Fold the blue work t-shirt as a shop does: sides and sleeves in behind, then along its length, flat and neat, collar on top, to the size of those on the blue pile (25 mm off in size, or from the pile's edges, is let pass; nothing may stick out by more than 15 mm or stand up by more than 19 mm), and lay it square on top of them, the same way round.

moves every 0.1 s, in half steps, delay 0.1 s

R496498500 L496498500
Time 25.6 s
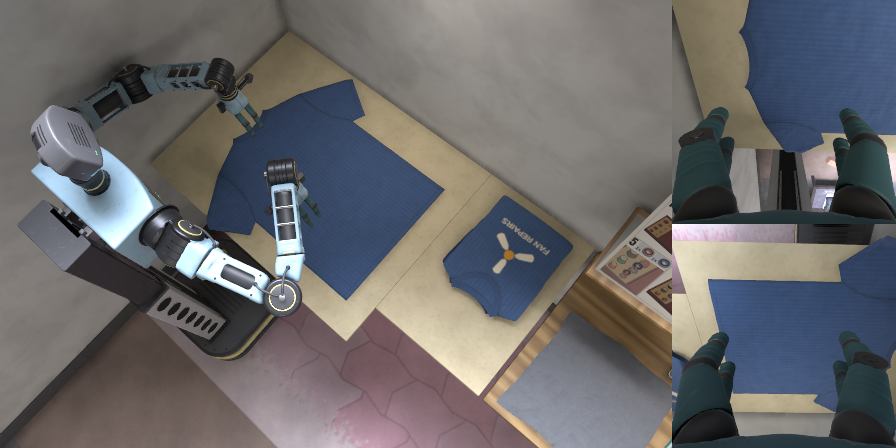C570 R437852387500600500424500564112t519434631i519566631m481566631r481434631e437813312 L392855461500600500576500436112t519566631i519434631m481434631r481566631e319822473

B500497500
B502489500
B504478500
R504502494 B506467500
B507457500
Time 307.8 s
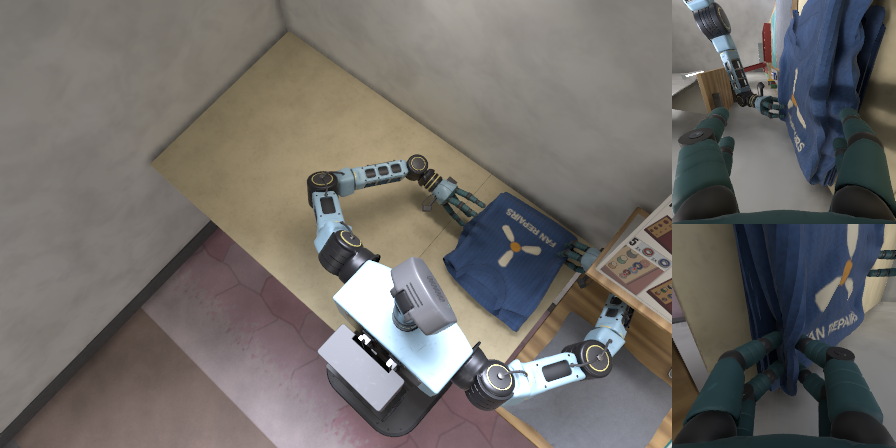C570 R637911363448571549449429549003t519492631i519511632m481512632r481495632e619853278 L565895391574521437484598514112t519566631i519434631m481434631r481566631e454864401

L514512478498500498500
L514510480498500498500
L514508482498500498500
L514506484498500498500
L514504486498500498500
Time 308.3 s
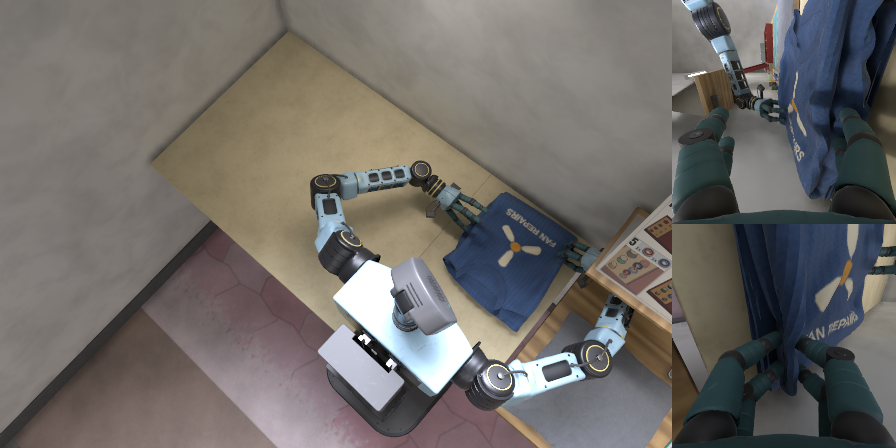C570 R637911363448571549449429549003t519492631i519511632m481512632r481495632e619853278 L568897387575519436485598512112t519566631i519434631m481434631r481566631e456866400

L514502488
L512500488498500498500
L512500488
L512500488
L514500488
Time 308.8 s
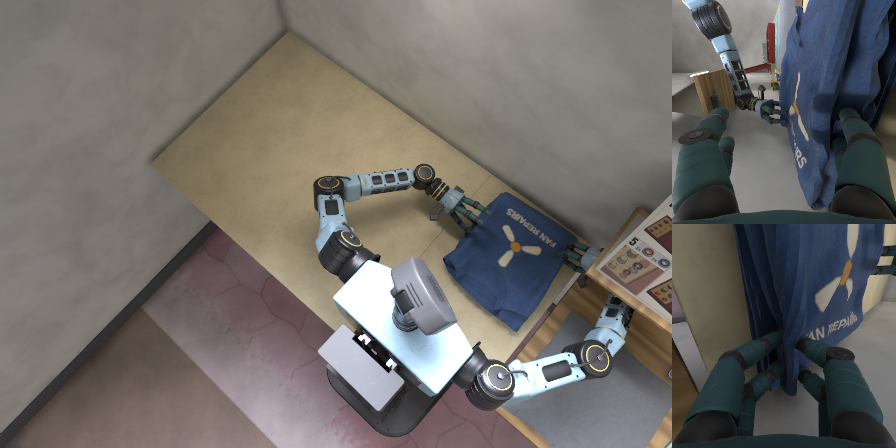C570 R637911363448571549449429549003t519492631i519511632m481512632r481495632e619853278 L571898385575518436486598511112t519566631i519434631m481434631r481566631e458868399

L514500488
L514498488
L516498488
L516498488
L516498488
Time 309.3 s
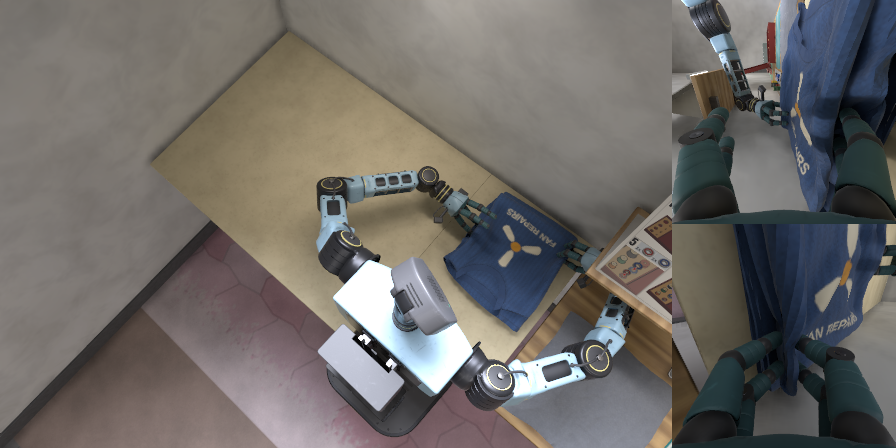C570 R637911363448571549449429549003t519492631i519511632m481512632r481495632e619853278 L574898383575518436486598511112t519566631i519434631m481434631r481566631e460869399

L516498488t499500499
L514498488
L510498492
L506498494
hold
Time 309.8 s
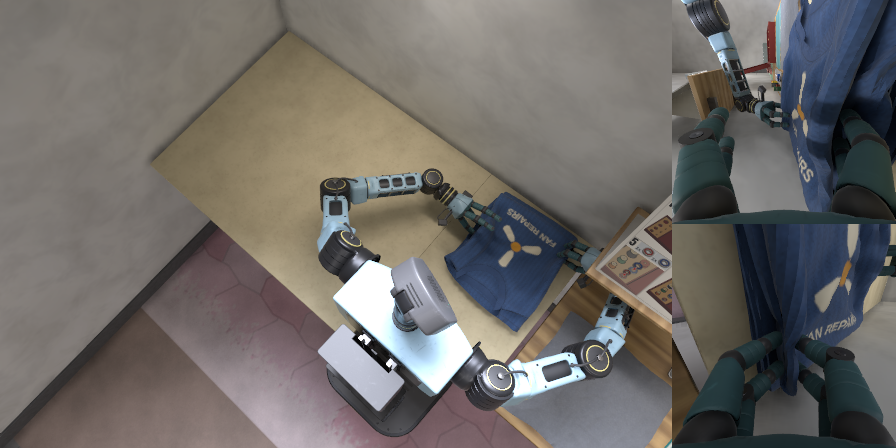C570 R637911363448571549449429549003t519492631i519511632m481512632r481495632e619853278 L577897381575518436486598511112t518566631i519434631m481434631r481566631e463870399

L500500498
Le504496504
Lt501499501
hold
hold
hold
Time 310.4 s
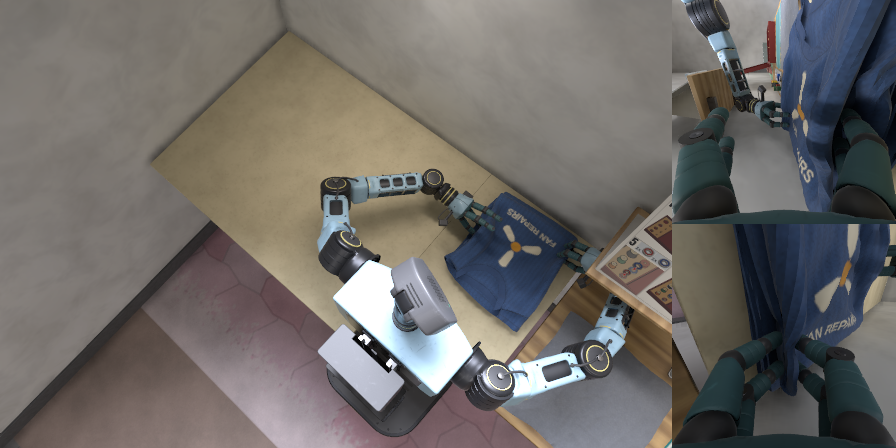C570 R637911363448571549449429549003t519492631i519511632m481512632r481495632e619853278 L577898381575518436486598511112t519566631i519434631m481434631r481566631e463869399

hold
L504498496
L508500492t500501500
L512500490r500501500
L512500490
L512500490
L510500490t499500500
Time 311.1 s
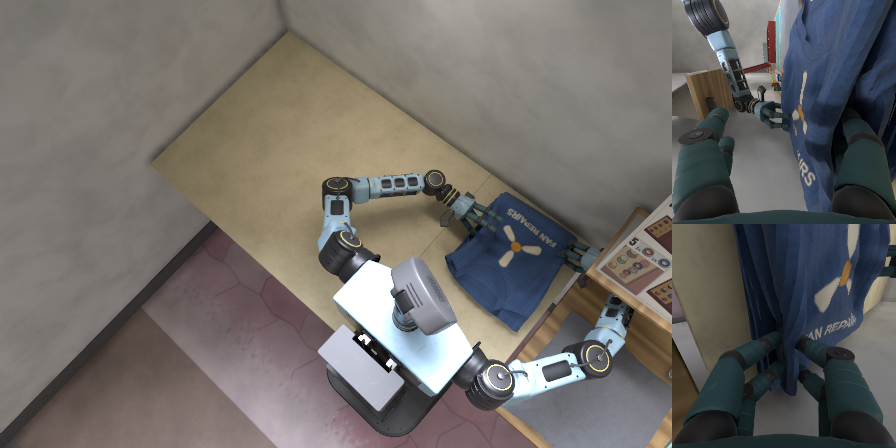C570 R637911363448571549449429549003t519492631i519511632m481512632r481495632e619853278 L579898380575518436486598511112t519566631i519434631m481434631r481567631e464870399

L510500492t499500499
L510500494r500499500
L510500498
R500500500 L512500502
L512500504
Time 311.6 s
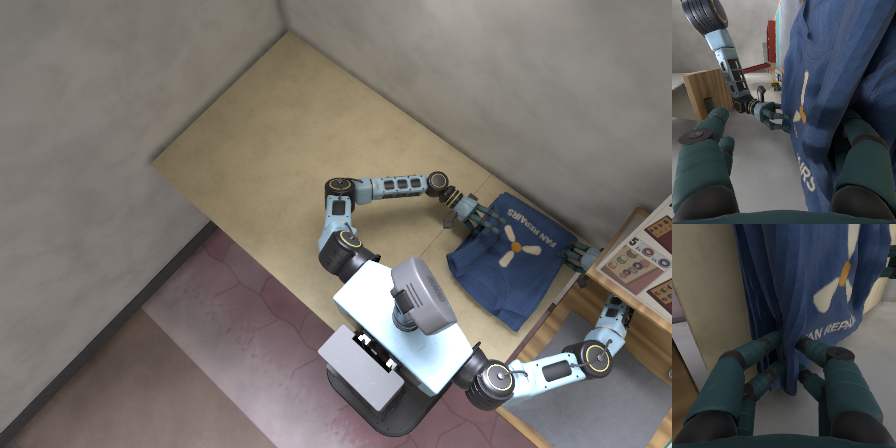C570 R637911363448571549449429549003t519492631i519511632m481512632r481495632e619853278 L581898379575518436486598511112t518566631i519434631m481434631r481566631e466871399

R502498502 L512500506t500499500
R502498504 L512500506
R502498506 L510500508
R502498508 L508500508t500500501
R504498508 L508500508
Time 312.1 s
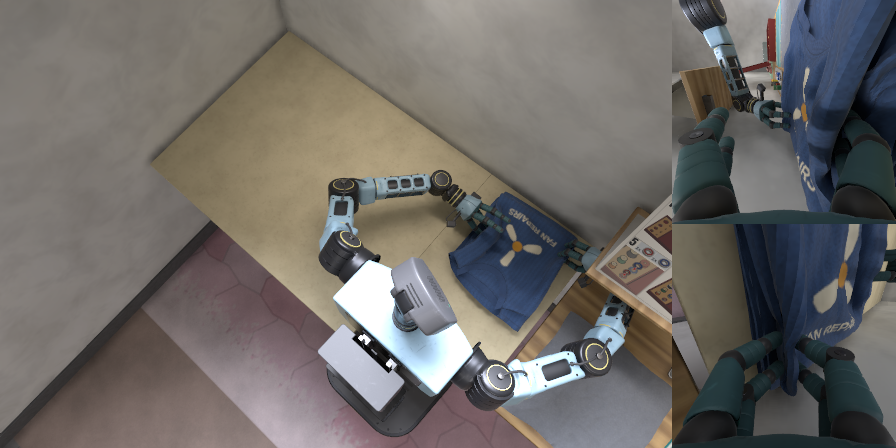C570 R637911363448570548449429549003t519492631i519511632m481512632r481495632e619853279 L583898380575518436486598511112t518565631i519434631m481434631r481566631e469871398

R504498508 L508500510t500501501
R504500510 L510500510
R504500510 L510498510
R506500510 L508500510r500501500
R506498512 L508498510t500500499
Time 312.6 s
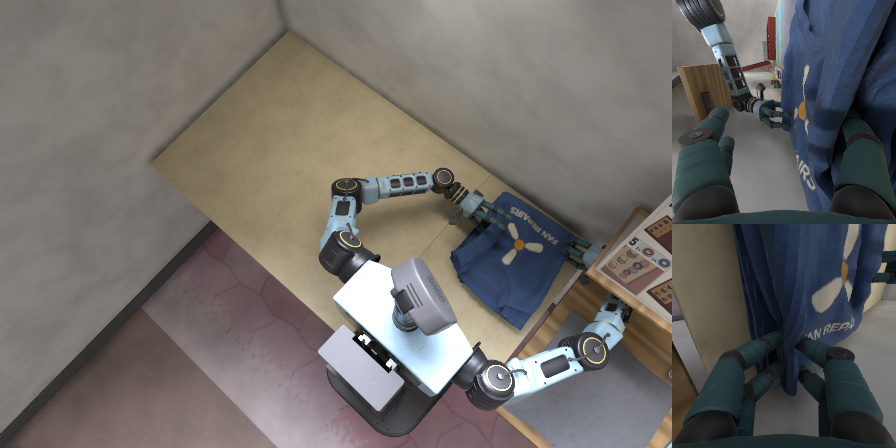C570 R639911365448570549449429549003t519492631i519511632m481512632r481495632e618853283 L585898382575518436486598511112t518566632i519434631m481434631r481566631e471871398

R506498512 L508500510
R504498510
hold
hold
hold
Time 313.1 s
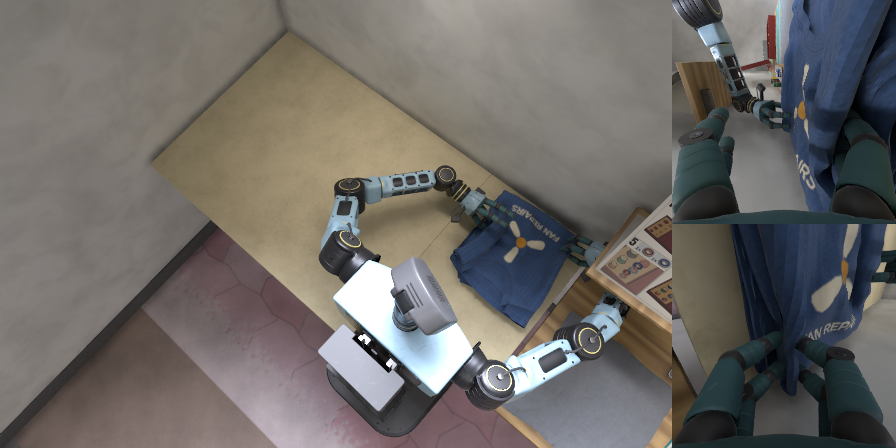C570 R640911368448570548449429548003t519492631i519511632m481512632r481495632e616852289 L587898384575518436486598511112t519566631i519434631m481434631r481566631e473871398

Lt500501500
hold
Lr500500499
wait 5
Lr500501500
hold
hold
Lr500500501
hold
hold
hold
Lt499500500
hold
hold
hold
Lr500500499
hold
Lr500501499
hold
hold
Lt501500500
hold
hold
hold
hold
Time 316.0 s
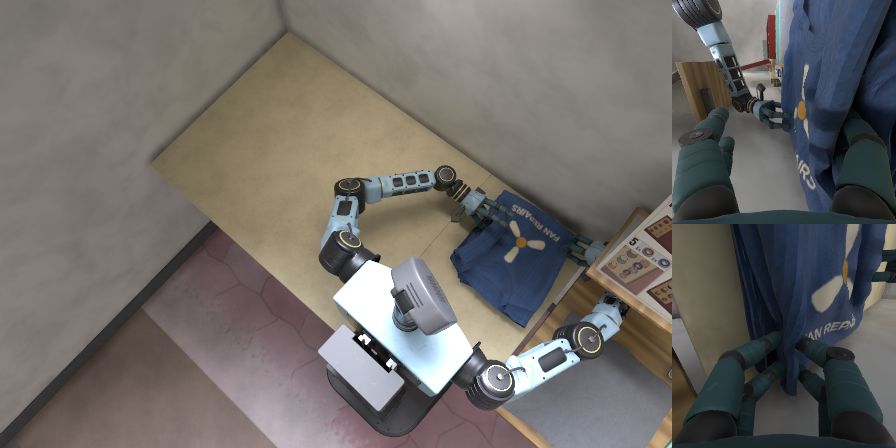C570 R640911368448571549449429549003t519492631i519511632m481512632r481495632e616852289 L587898384575518436486598511112t519566631i519434631m481434631r481566631e473871398

Lt499500500
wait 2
L498492500500500498500
L498484500
L498480500
L496480502498500498500
L494482502498500496500
L490484504
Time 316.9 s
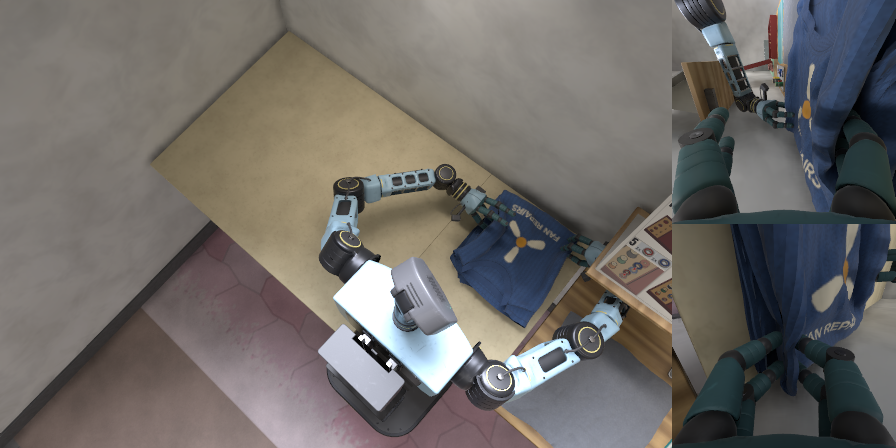C570 R640911368448571549449429549003t519492631i519511632m481512632r481495632e616852289 L586896384575517436487599510112t518566631i519434631m481434631r481567631e473871399

L484488508498500496500r500500501e490492506
L478490512e488492506
L474492514e484496502
L472494516r500499500e484502498
L470496518e482506496
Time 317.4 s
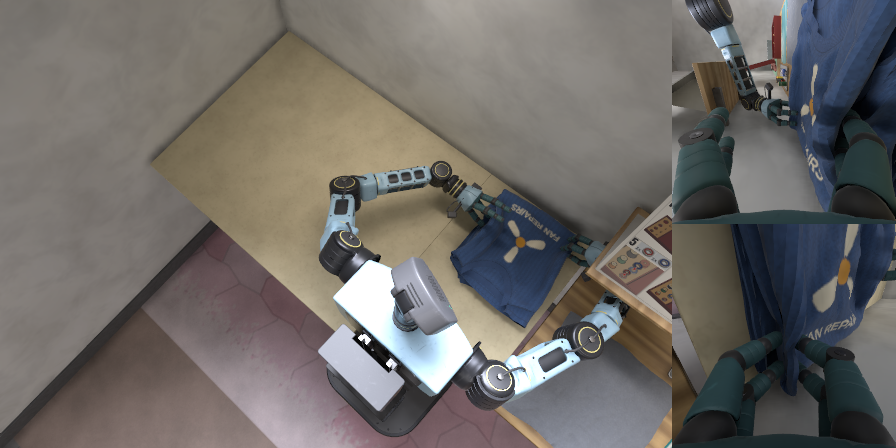C570 R640911368448571549449429549003t519492631i519511632m481512632r481495632e616852289 L583893386575515436489599509112t518566631i519434631m481434631r481567631e470869399

L468498520
L464498524
L462498526502500502500
L458498526
L458498526
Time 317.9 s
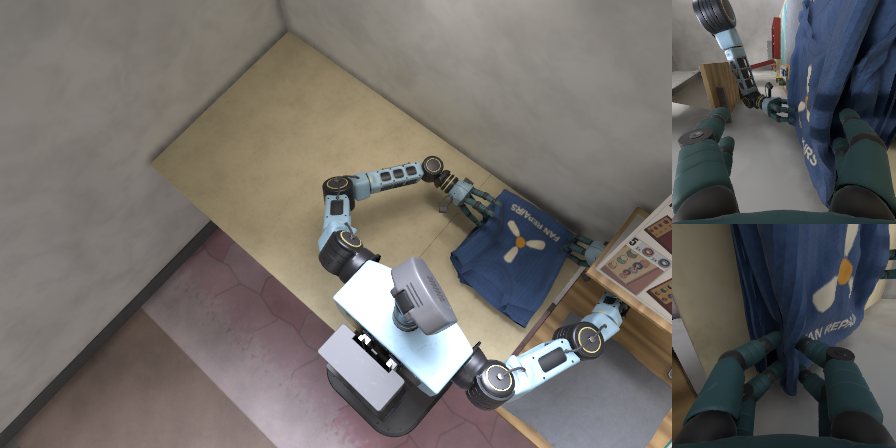C570 R640911368448571548449429549003t519492631i519511632m481512632r481495632e616852289 L577893391575515436488599510112t518566631i519434631m481434631r481566631e465870399

L458498524502500502500
L458498522504500504500
L456494520506500508500
L454490518508500510500
L452486512510502512500
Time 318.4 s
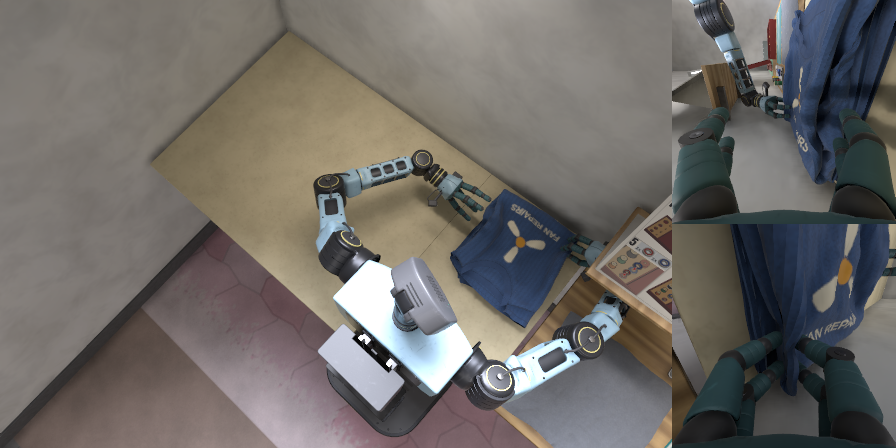C570 R640911368448571549449429549003t519492631i519511632m481512632r481495632e616852289 L569893396575519437485598512112t518566631i519434631m481434631r481566631e459867400

L452484504512502514500
L458480494514502516500
L462478486514500518500
L466474478514500518500
L466470472514500518500e464450508
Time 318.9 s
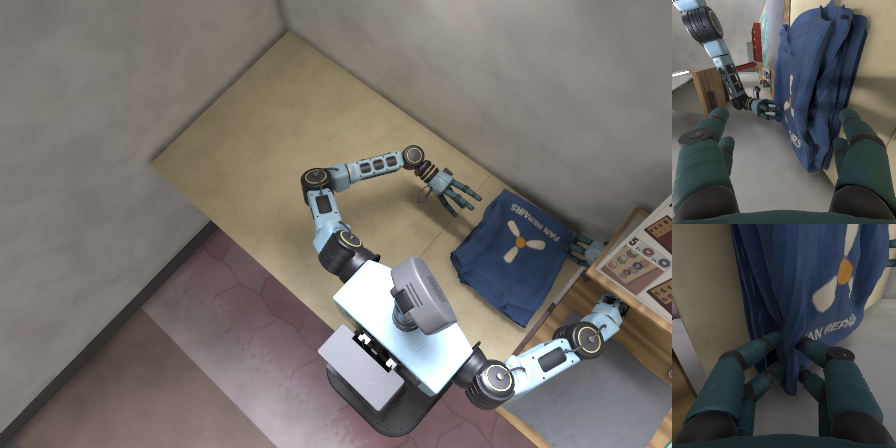C570 R640911368448571549449429549003t519492631i519511632m481512632r481495632e616852289 L560890396572532439475595521112t518566631i519434631m481434631r481566631e451860402

L466466466514500516500
L464464460516502516500
L464462456516502518500
L464460454516502518500
L464460452514500518500
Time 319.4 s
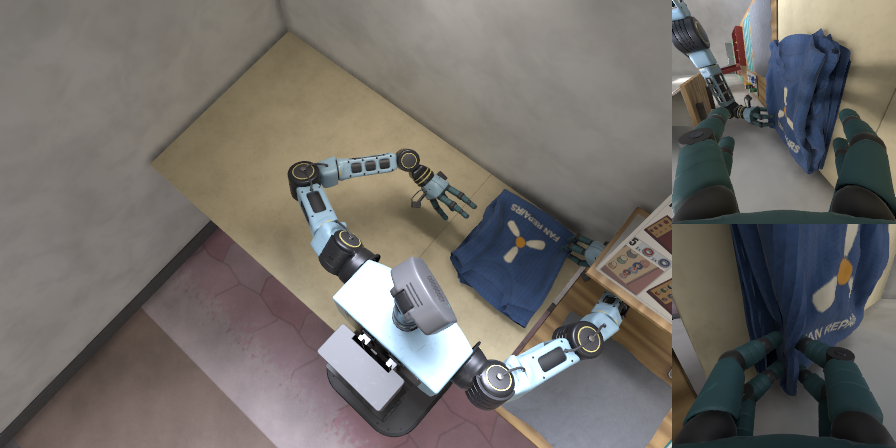C570 R640911368448571548449429549003t519492631i519511632m481512632r481495632e616852289 L553884389568547443465588530112t518566631i519434631m481434631r481566631e443850403

L464460450514500518500
L466460450514500516500
L468462452512502516500
L470464452512502514500
L472466454512502514500
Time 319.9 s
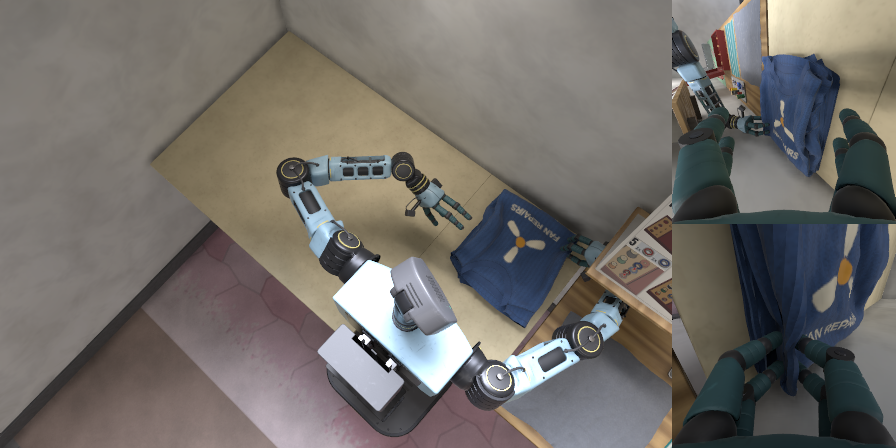C570 R640911368448571549449429549003t519492631i519511632m481512632r481495632e616852289 L547876380562559448455580538112t518566631i519434631m481434631r481566631e437842402

L474468454512500514500
L476470456510500514500
L476472456510500514500
L478472456510502512500
L478472456510502512500
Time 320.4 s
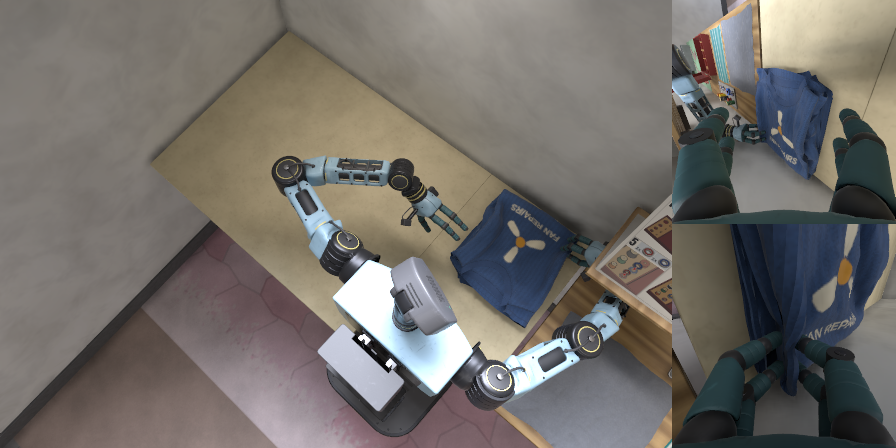C570 R640911368448571548449429549003t519492631i519511632m481512632r481495632e616852289 L541870372555569453447572544112t518566631i519434631m481434631r481566631e435838401

L480472456510502512500
L480472456508500510500
L484474460508500510500
L488480472
hold
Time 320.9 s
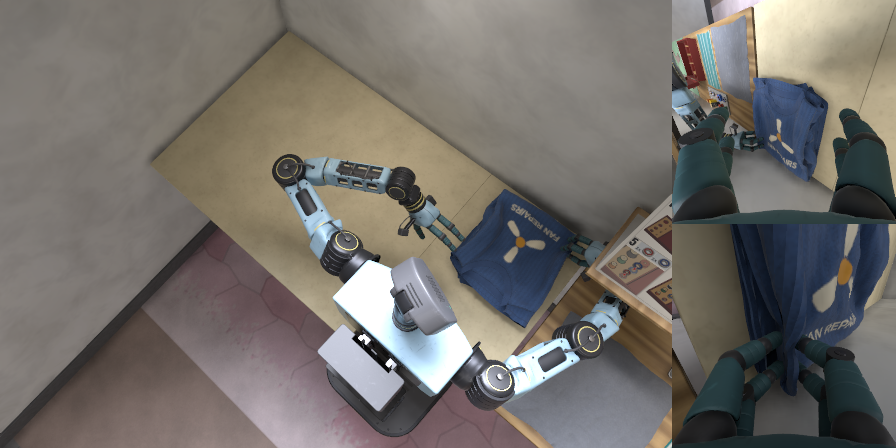C570 R640911368448571549449429549003t519492631i519511632m481512632r481495632e616852289 L538865364550576458442565549112t518566631i519434631m481434631r481566631e436836402

L498496492500502502500
L498498496
hold
hold
hold
Rt500524485i500461472m500461472r500536471
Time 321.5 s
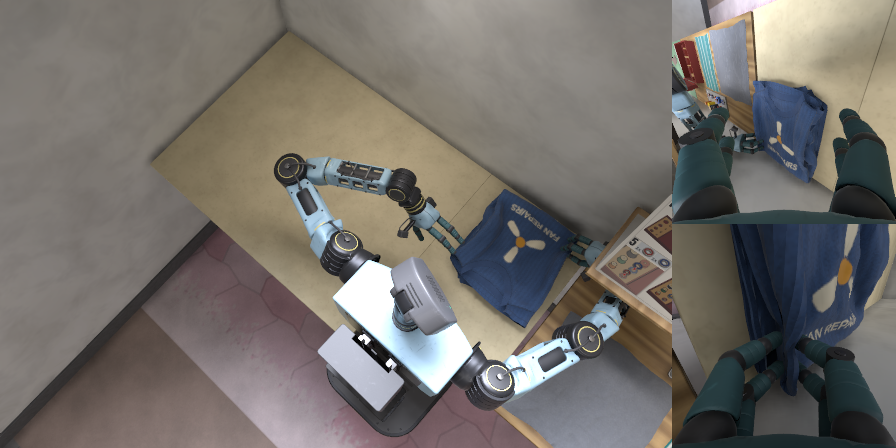C570 R640911368448571549449429549003t519492631i519511632m481512632r481495632e616852289 L537864363549576458442564550112t518566631i519434631m481434631r481566631e437837403

Rt500492503i500495499m500494499r500501499
Rt500453503i500541503m500540503r500454503
Rt500444500i500555499m500553499r500440499
Rt499446494i500559495m500558494r500437494
R498500496t499461489i500533494m500532494r500457490
Rt499473488i500512496m500512496r500471488
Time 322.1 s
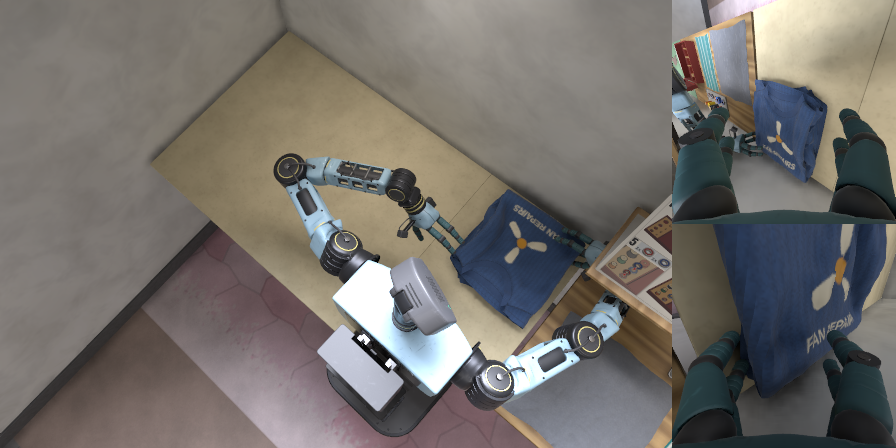C570 R640911368449571549449429549105t519440633i519560633m481561633r481441634e616852289 L537864363549576458442565550112t518566631i519434631m481434631r481566631e437837403

Rt500482491r500486493
Rt500486492m500499500
Rt500489494r500494497
Rt500490495r500495498
R504510492502500500500t500491495r500496498
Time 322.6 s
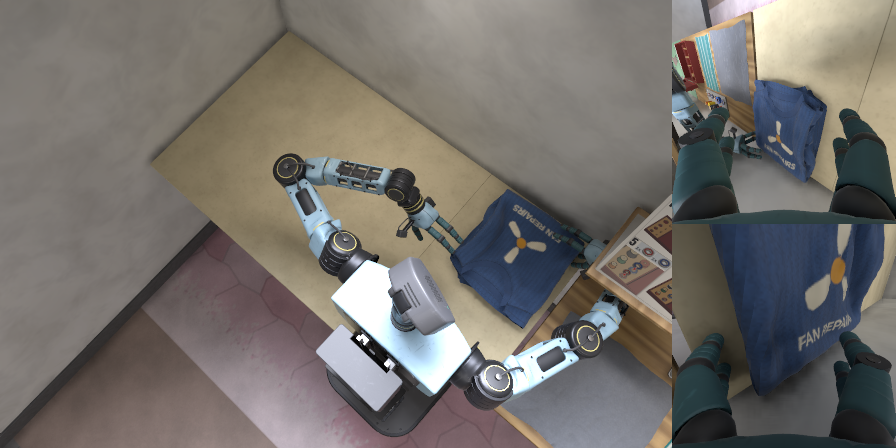C570 R640910368449571548449430549112t518430629i519566631m481566631r481430629e616851289 L537864363549576458442565550112t518566631i519434631m481434631r481566631e437837403

Rt500492496r500496499
R504508490r500497499
R506504488t500493496r500497499
R506502488t500493497r500498499
R506500486t500494497
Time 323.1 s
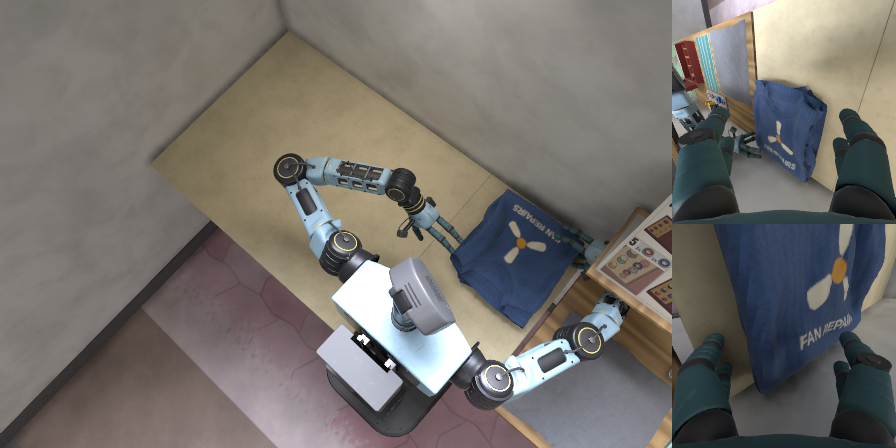C570 R640910368449571548448430549112t518430629i519566631m481566631r481431630e616851288 L537864363549576458442565550112t518566631i519434631m481434631r481566631e437837403

R506496486t500496498
R508494484t500497499r500502501
R508490484t500499500r500504502
R508484482502500502500t500501501
R510478476504500504500t500505502r500503501
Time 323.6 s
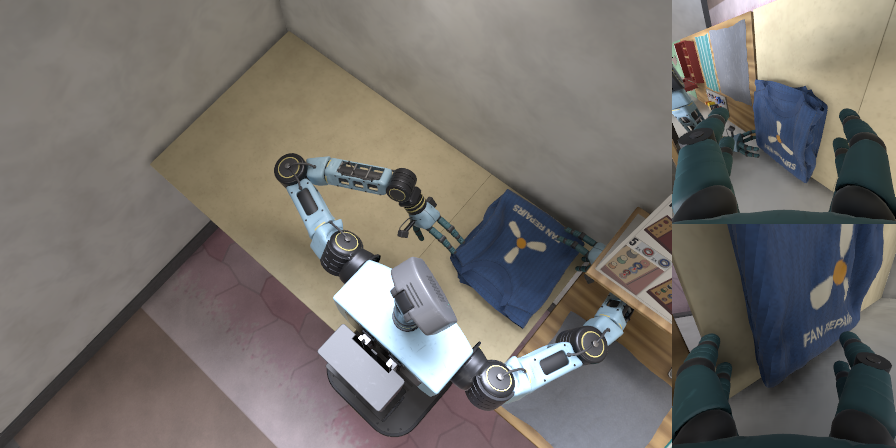C570 R642909365449571549449429549112t518427628i519566631m481566631r481432630e617851286 L537864363549576458442564550112t518566631i519434631m481434631r481566631e437837403

R512474470506500506500t500506502
R514472464508500508500t500506502
R512470462508500508500 L500500498
R508470462508500508500e516490466
R500472462506500508500e514492458
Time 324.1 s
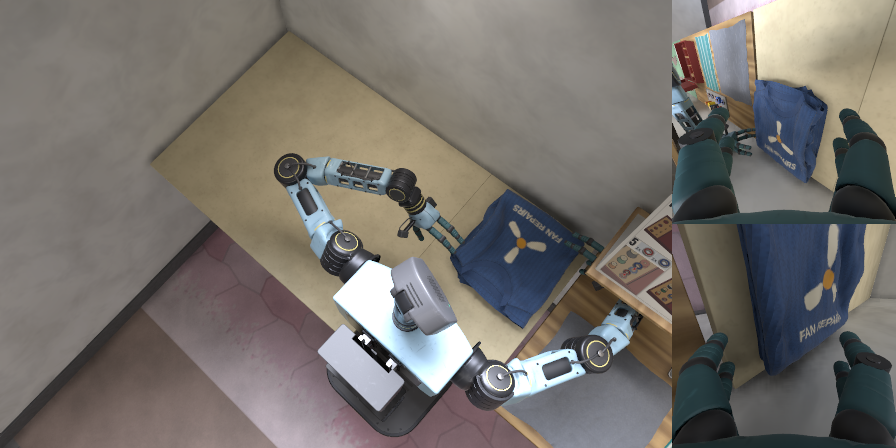C570 R645904360446567552452425546112t518434631i519566631m481566631r481434631e619851281 L537864363549576458442564550112t518566631i519434631m481434631r481566631e437837403

R492474462506500508500e514494450
R484476458506498506500
R478476454506498506500
R471476448506498506500
R465478444506498506500
